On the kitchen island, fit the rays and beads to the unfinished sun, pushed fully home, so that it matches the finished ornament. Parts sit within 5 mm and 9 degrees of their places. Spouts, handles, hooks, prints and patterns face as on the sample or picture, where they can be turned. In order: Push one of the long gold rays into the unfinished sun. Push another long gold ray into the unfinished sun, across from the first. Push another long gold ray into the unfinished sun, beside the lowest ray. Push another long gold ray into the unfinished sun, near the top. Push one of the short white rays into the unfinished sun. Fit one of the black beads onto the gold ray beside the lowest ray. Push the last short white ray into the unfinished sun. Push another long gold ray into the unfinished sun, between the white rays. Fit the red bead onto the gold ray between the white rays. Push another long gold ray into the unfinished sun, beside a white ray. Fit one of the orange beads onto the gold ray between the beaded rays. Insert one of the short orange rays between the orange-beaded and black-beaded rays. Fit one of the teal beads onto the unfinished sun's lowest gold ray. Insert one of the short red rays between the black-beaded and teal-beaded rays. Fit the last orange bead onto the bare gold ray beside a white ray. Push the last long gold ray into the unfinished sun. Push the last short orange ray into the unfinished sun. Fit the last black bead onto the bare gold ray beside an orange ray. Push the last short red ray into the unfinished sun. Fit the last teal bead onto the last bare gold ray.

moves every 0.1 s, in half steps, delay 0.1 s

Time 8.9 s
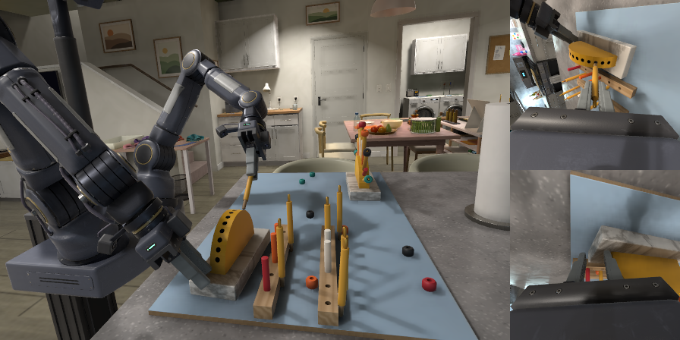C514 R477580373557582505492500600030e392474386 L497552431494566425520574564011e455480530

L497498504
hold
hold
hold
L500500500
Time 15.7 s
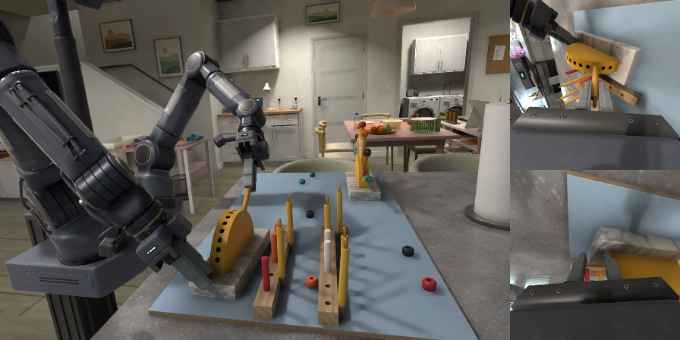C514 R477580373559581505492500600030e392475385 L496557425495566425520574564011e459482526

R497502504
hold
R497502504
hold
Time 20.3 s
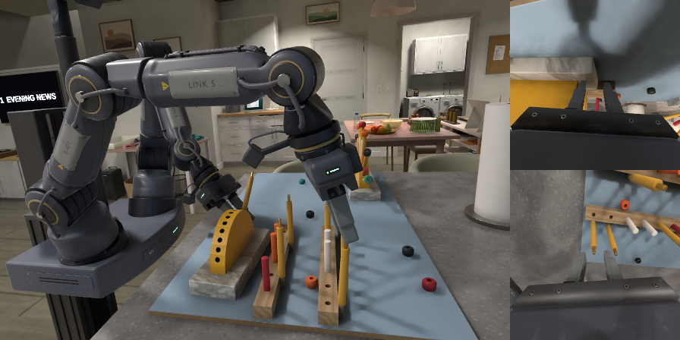C514 R532554356529596502498499600030e442496384 L493580428563571467546500589030e432475488

R499520503
R501542502502500499500
R501552502
R499548503
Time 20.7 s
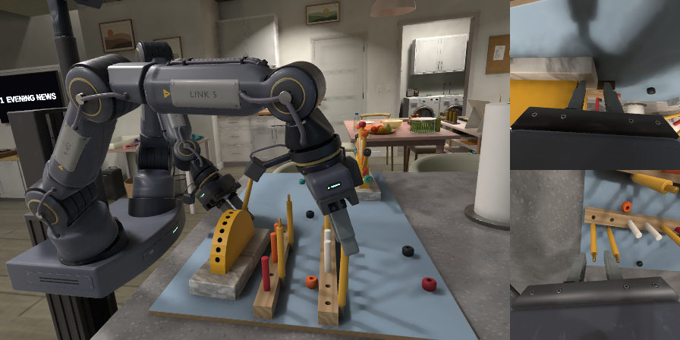C514 R533561356529596502498498600030e443497383 L493580428563571467546500589030e432475488

R497534504
R497522504
R499508503
hold
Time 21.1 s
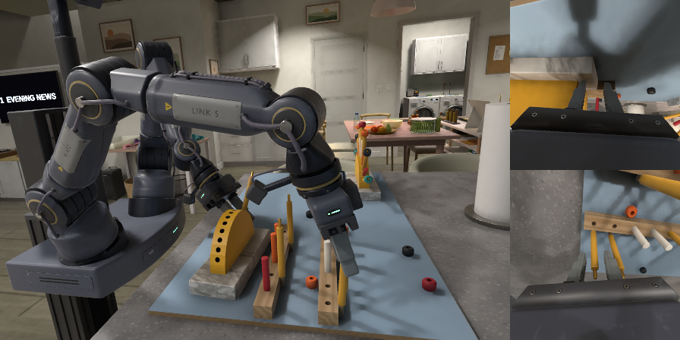C514 R533568356529596503498498600030e443498382 L493580428563571467546500589030e432475488

hold
hold
R497498504500500500470
hold
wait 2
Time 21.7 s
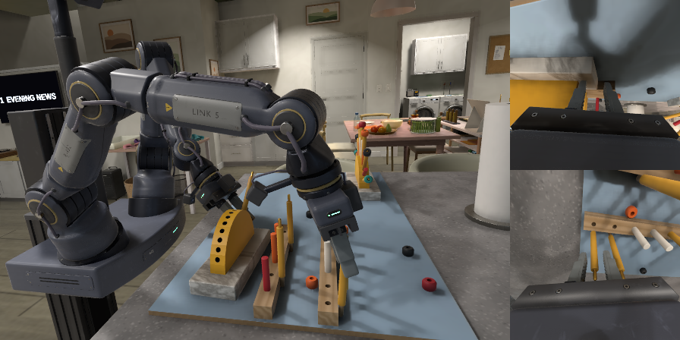C514 R533568356529596503498498600028e443498382 L493580428563571467546500589030e432475488

hold
hold
R498488501
R498470501
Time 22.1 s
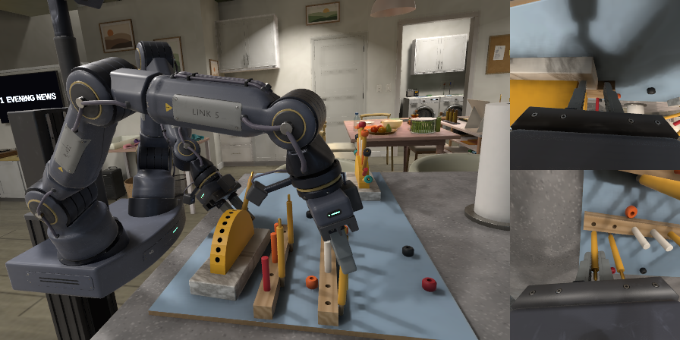C514 R533568356529596503498498600011e443498382 L493580428563571467546500589030e432475488

R493452499502500499500
R484440494506500499500
R472440487513502496500
R462452480525502492500
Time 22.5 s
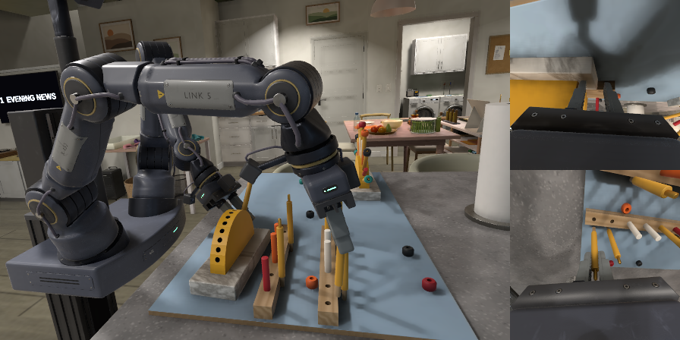C514 R531557355530595506498495600011e441496382 L493580428563571467546500589030e432475488

R450466475533502491500
R445482473535502490500
R440496476536504487500
R438508481538504486500
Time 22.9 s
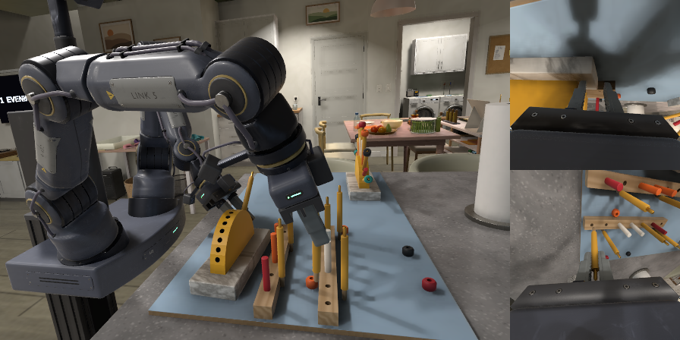C514 R522552350536590524499474597011e432495374 L493580428563571467546500589030e432475488

R438518485539502488500
R438524490537502489500
R437524494537502489500
R436526500537502489500
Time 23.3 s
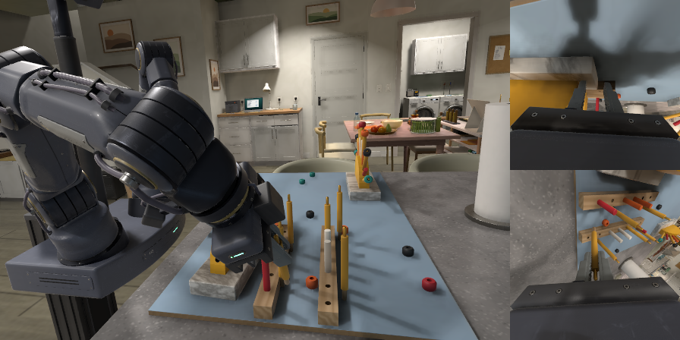C514 R507556346546574549497446584011e421495365 L493580428563571467546500589030e432475488

R435526502539502488500
R435524507539502488500
R434520511537502489500
R433520517537502489500
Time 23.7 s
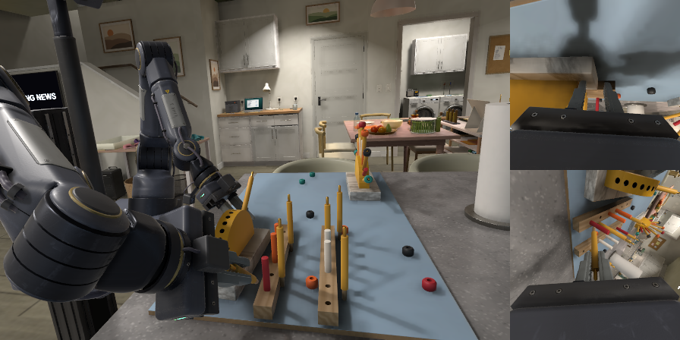C514 R493562347553553566493425566011e411498358 L493580428563571467546500589030e432475488

R434516520536502487500
R437512526534502488500
R442508532531502492500
R453508540523502493500
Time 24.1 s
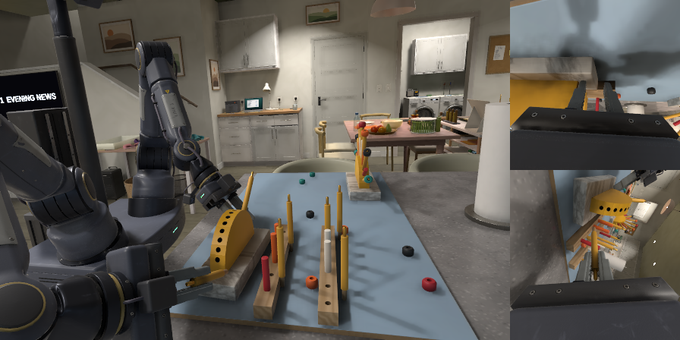C514 R480565351558529576487411544011e403501354 L493580428563571467546500589030e432475488

R471508541513500496500
R489508538
R501506526
R502502513500500500500
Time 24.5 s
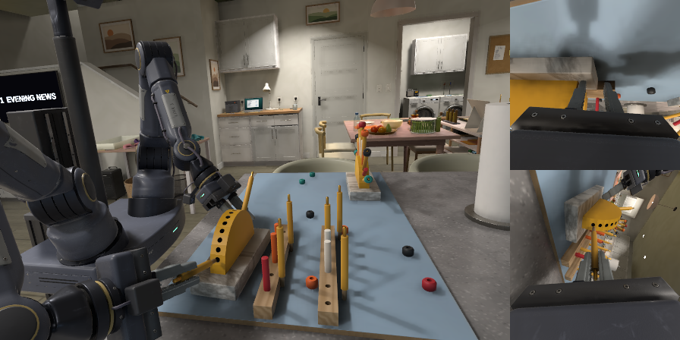C514 R475567358559521578484408536011e400501353 L493580428563571467546500589030e432476488

hold
hold
L498502501
L498508501
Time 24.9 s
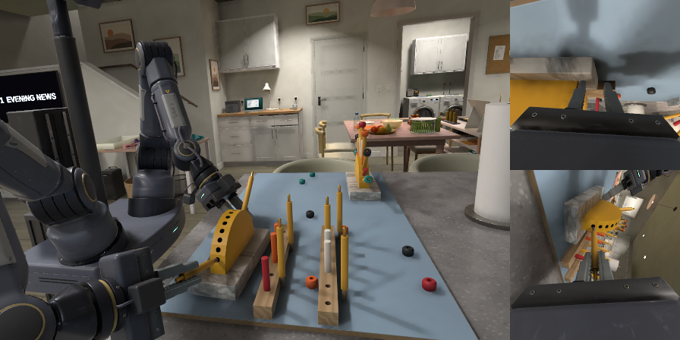C514 R475568360559521578484408536011e400501353 L493580428563571467546500589030e432476488

L498512501
L499518498
L500520500
L498520505
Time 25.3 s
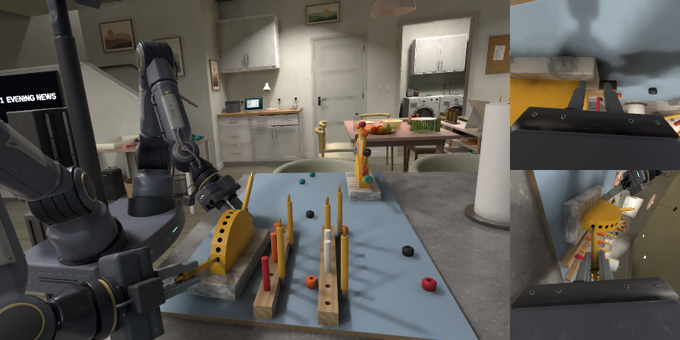C514 R475568360559521578484408536011e400501353 L493580427564569466546501589030e433476487

hold
hold
R501498502
R502500504 L498524505
R502502508 L498526505
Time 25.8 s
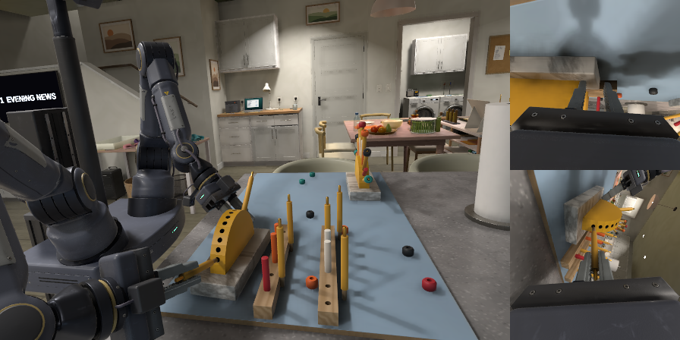C514 R475568360559521578484408536011e400501353 L493580427564569466546502589030e433476487

R503502512
R503502512 L497528508
R503502512
R503502512
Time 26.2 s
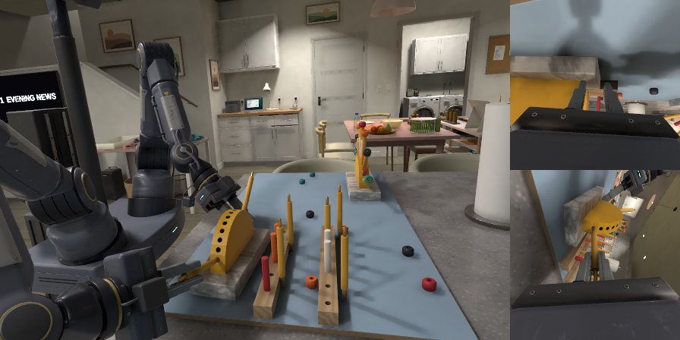C514 R476568361559521578484408536011e400501353 L493580427564568465546502589030e434476487

R505504515
R507504519
R507506523
R508508527
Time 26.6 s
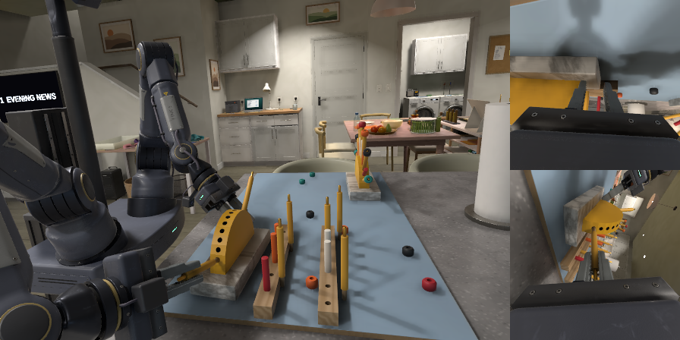C514 R476569361560520578484408536011e400501353 L493580426564568465546502589030e434476487

R511508532
R513510536
R514510540
R515510541
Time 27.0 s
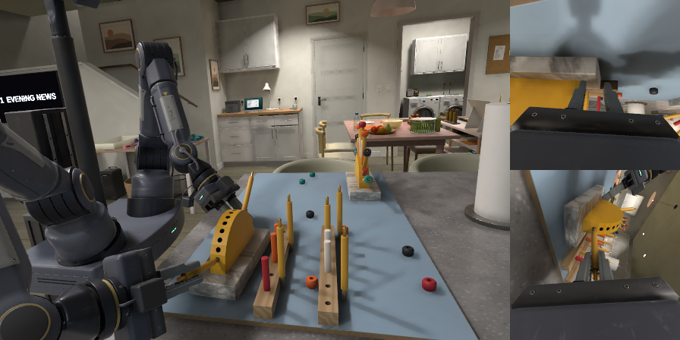C514 R476569362561520577484408536011e400501353 L493580426564568465546502589029e434476487

R516510543
R516510543
R516510543
R516510543
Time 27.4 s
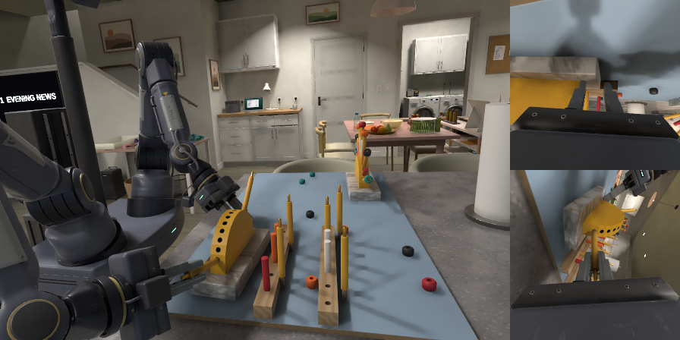C514 R476570364561520577484408536011e400500354 L493580426564568465546502589030e434476487

R516508543 L499530507
R515508541
R515508541
R515508541
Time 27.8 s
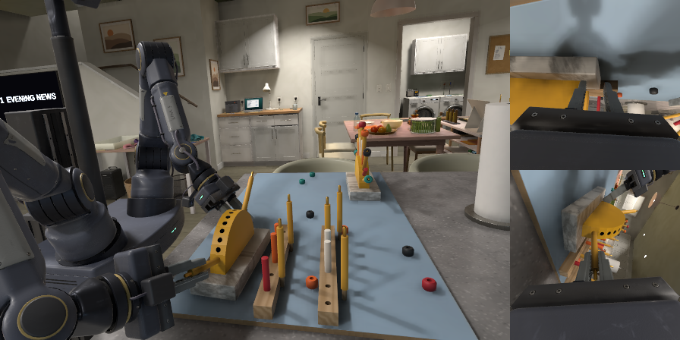C514 R477570366561521577485408537011e400500354 L493580426564568465546502589030e434476487

R504498503500500500500
R504498503500498500500
hold
hold
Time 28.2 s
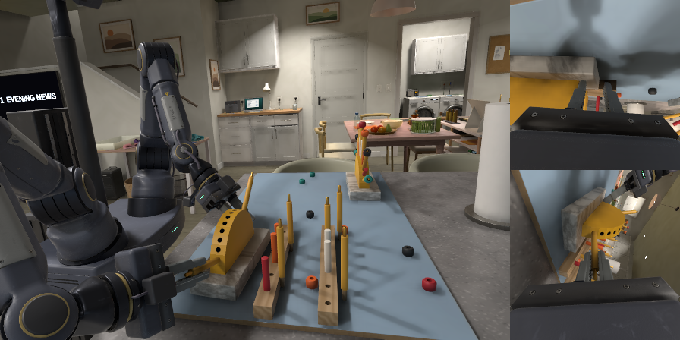C514 R477570366560521577484409537011e400500354 L493580427564568465546502589030e434476488

hold
hold
R502496499503498501500
R499494494
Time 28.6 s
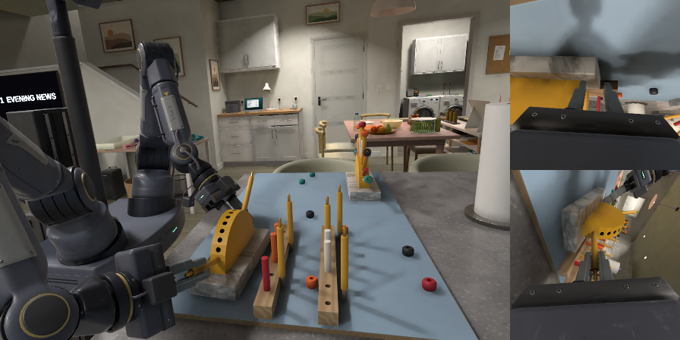C514 R477570366560521577484408537011e400500354 L493580427564568465546502589030e434476487

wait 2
R497494493
hold
R500500500500500500500
hold
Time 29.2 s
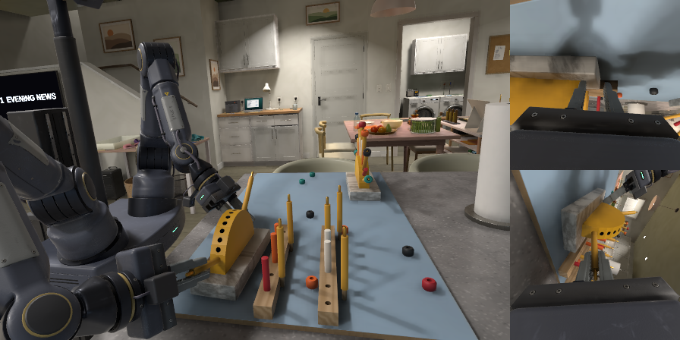C514 R477570366559522578485408537011e401501354 L493580427564568465546502589030e434476487

hold
hold
R501500502
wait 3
R501500502500500500519
R499498498
R497494495
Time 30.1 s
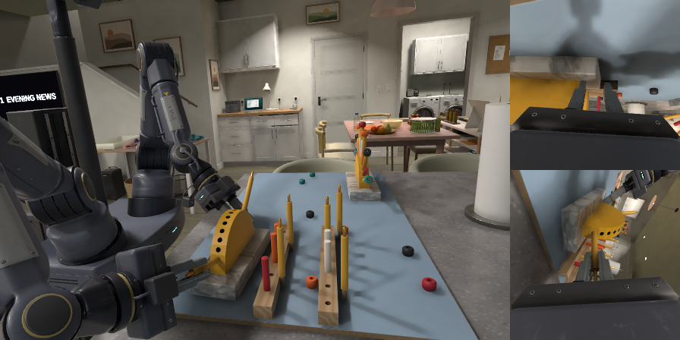C514 R477570366559521578485408537011e401501354 L493580426564568465546502589030e434476487

R497494493502502499500
R499496498
hold
hold
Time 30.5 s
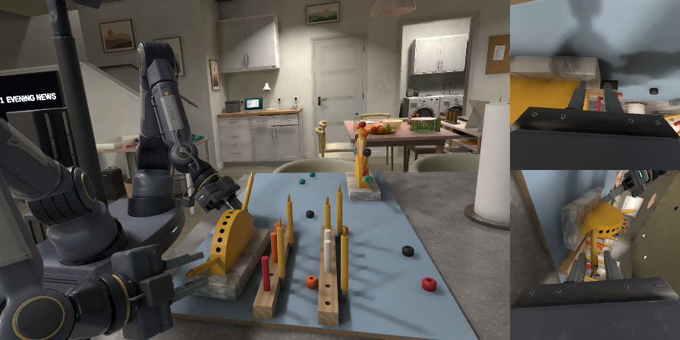C514 R477569365559521578485408536030e400501354 L493580426564568465546502589030e434476487

hold
hold
R496496491
R491492476
R497484470498500501500
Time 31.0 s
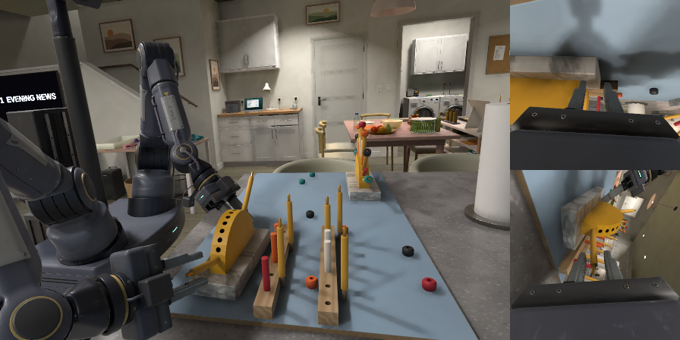C514 R476568363559520578485408536030e400501354 L493580426564568465546502589030e434476487

R514478478494500501500
R534474488485502505500
R548472495476504509500
R556472496470504512500
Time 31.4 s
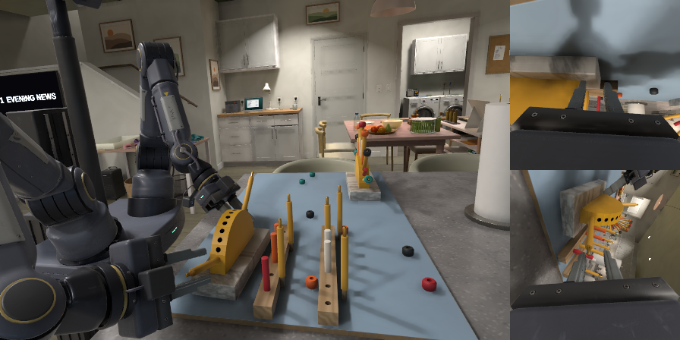C514 R480564359559528576487411543030e401499355 L493580426564568465546502589030e434476487

R559472494465504515500
R562474490463506515500
R559474489465506515500
R562476490465506515500
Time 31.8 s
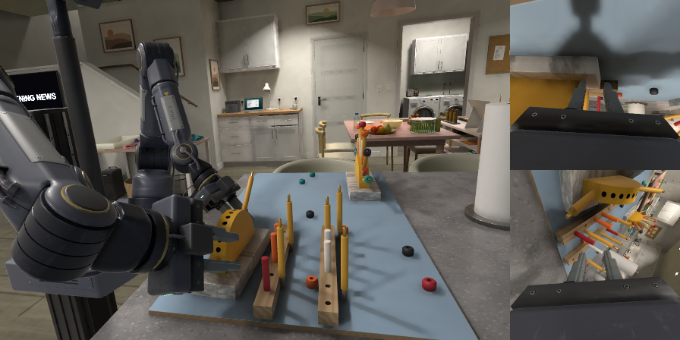C514 R493558357557552563498423564030e405492362 L493580426564568465546502589030e434476487

R562476490463506515500
R562480495465506515500
R564482499465506515500
R564484505463506515500
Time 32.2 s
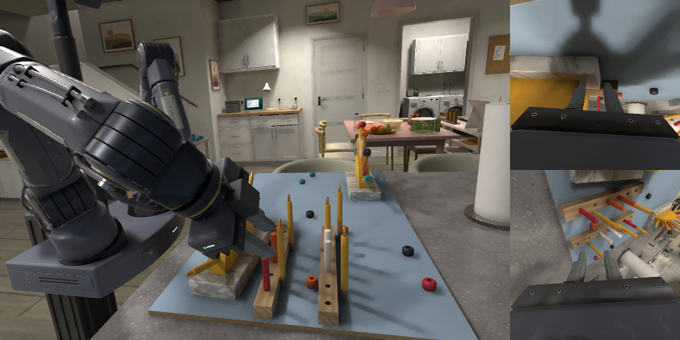C514 R506554354552573545509443582030e412489368 L493580426564568465546502589030e434476487

R562486510463506515500
R561490515464506513500
R561494522464506513500
R559498527465506515500
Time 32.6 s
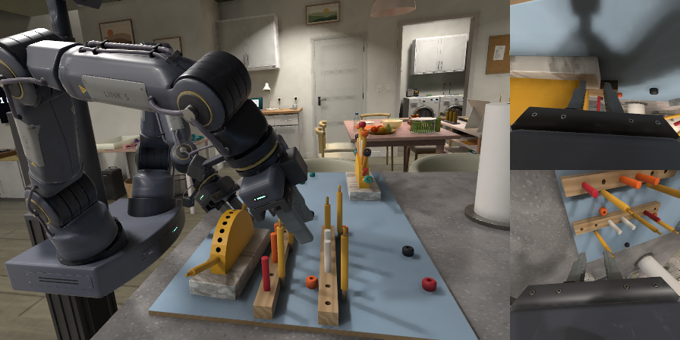C514 R520551356545587521518468593030e422488375 L493580426564568465546502589030e434476487

R555500531465506515500
R551502533467504514500
R546506536472504511500
R533512528483504506500
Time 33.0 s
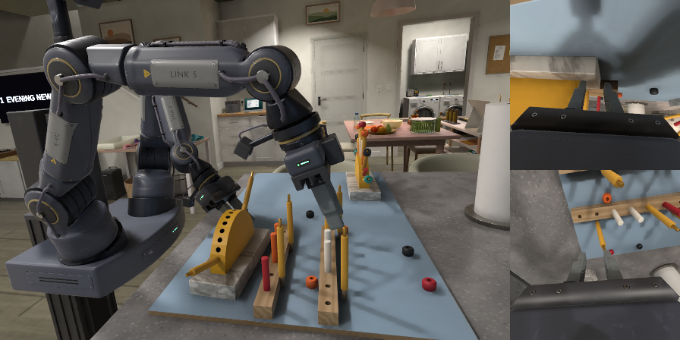C514 R532552363535594498523494597030e435489385 L493580427564568465546502589030e434476487

R520516519492502502500
R508512507
R500506504
R499500503500498500500
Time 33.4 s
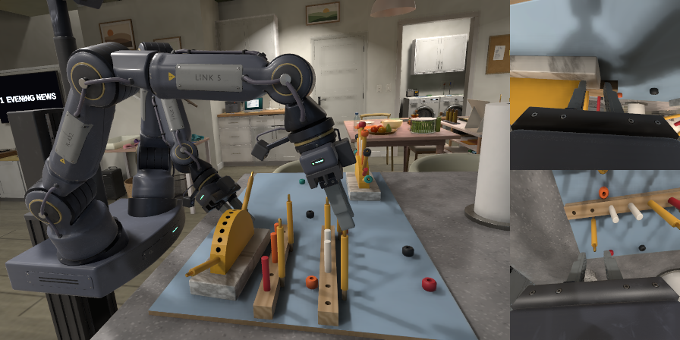C514 R536554366533594492525500597030e441491390 L493580426564568465546502589030e434476487

hold
R498500501500500500500
R498514501
R500534500
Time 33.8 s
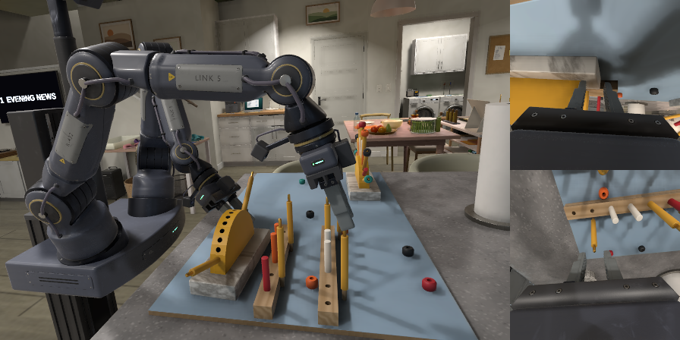C514 R535555366533594492524500597030e441491390 L493580426564568465546502589030e434476487

R500550500
R500552500
R501544502
R501530502
